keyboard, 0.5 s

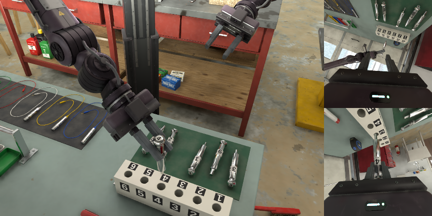R 0 400 353, 64 59 -49, 67 -13 73, 19. L 152 317 645, -60 48 -64, 80 28 -53, 45. Camera 602, 0 63 78, 100 0 0

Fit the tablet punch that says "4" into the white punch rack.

R> d3 f23 s1 k6 j3 x18
